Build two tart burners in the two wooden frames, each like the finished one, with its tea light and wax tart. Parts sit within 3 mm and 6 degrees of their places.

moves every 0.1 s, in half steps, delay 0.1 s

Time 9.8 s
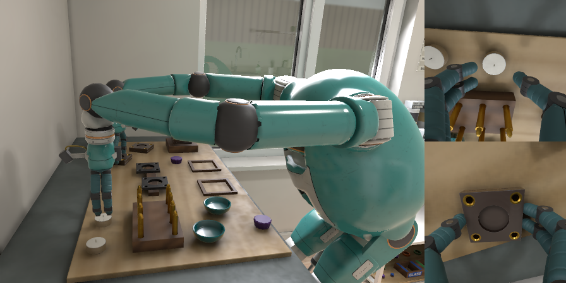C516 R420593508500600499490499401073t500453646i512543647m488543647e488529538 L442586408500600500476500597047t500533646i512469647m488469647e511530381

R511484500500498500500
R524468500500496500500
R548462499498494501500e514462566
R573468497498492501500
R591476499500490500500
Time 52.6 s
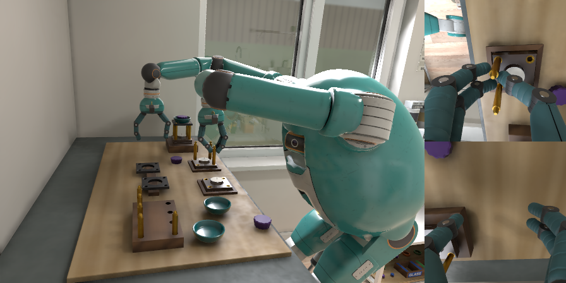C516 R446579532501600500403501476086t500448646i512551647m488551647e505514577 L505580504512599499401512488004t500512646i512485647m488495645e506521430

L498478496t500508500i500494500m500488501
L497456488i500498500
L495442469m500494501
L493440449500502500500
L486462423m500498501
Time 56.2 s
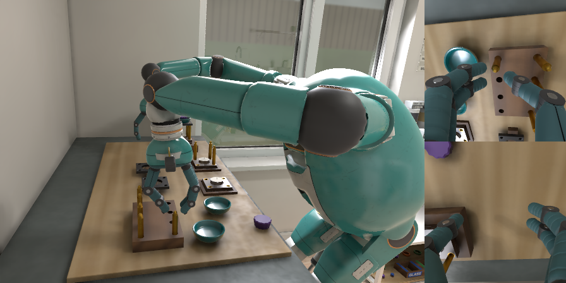C516 R446579532501600500403501476086t500448646i512551647m488551647e505514577 L484578392510599501401510490022t500520646i512481647m488481647e539520349

L499518498t500495500i500505500m500506500
Lt500495500i500506500m500506500
Lt500495500i500505500m500506500
Lt500495500i500506500m500506500
L500500500t500497500i500503500m500506500
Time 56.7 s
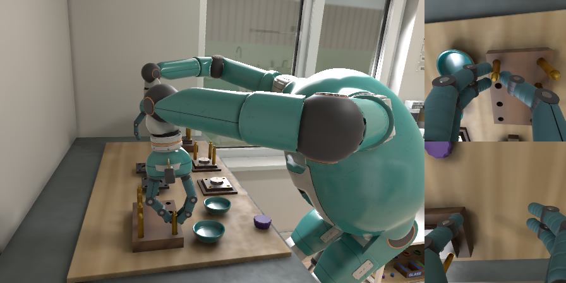C516 R446579532501600500403501476086t500448646i512551647m488551647e505514577 L484583392510599501401510490006t500513646i512488647m488490647e539522348

Lt500499499i500502499m500501499
Lt500496498i500505498m500502499
Lt500493497i500507497m500503498
hold
L500496500
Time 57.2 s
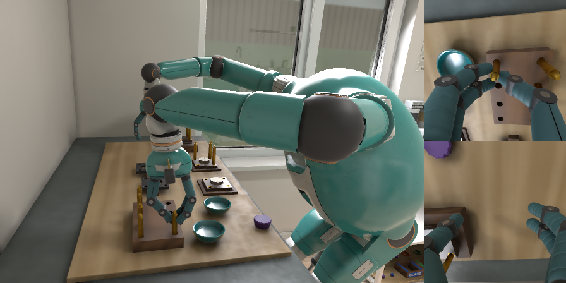C516 R446579532501600500403501476086t500448646i512551647m488551647e505514577 L484583392510599501401510490002t500511645i512489647m488494646e539522348

L501476502i500507497m500502499
L501452502
L500426504
L502420514
L503448551
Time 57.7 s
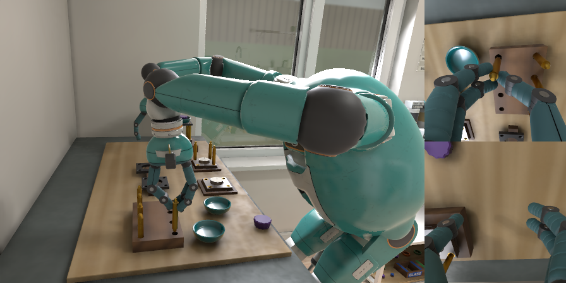C516 R446579532501600500403501476086t500448646i512551647m488551647e505514577 L484573392510599501401510490001t500510645i512488647m488497645e539519349

L506486589e462490532
L505504607
L505508607
L507508606
L508508608
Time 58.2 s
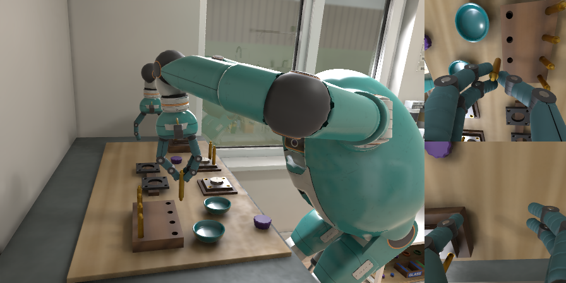C516 R446579532501600500403501476086t500448646i512551647m488551647e505514577 L486568417510599500401510490001t500510645i512488647m488497645e526517361

L506506609
L505506607
L508508608500498500500e453496573
L507508606
L507506606
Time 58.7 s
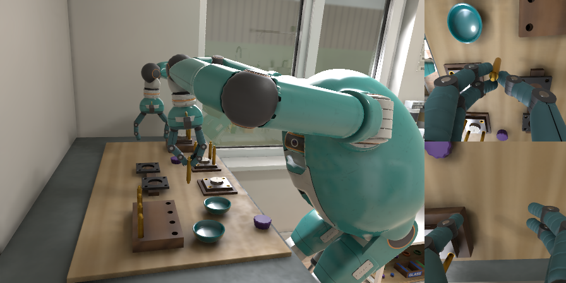C516 R446579532501600500403501476086t500448646i512551647m488551647e505514577 L488570443510599500401510489000t500510645i512488647m488497645e515517376

L508508608
L507506606
L507506606
L507508606
L507508606
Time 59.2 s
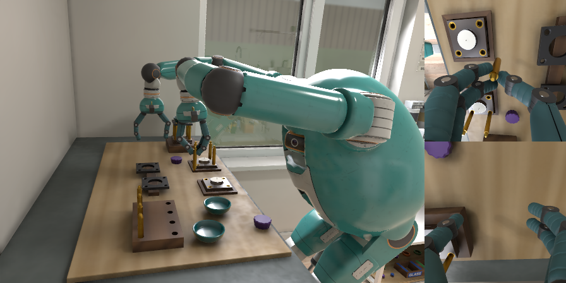C516 R446579532501600500403501476086t500448646i512551647m488551647e505514577 L490572475510599500401510489000t500510645i512488647m488497645e506518407

L507510602
L506510593
L504514568
L502516545
L503510521
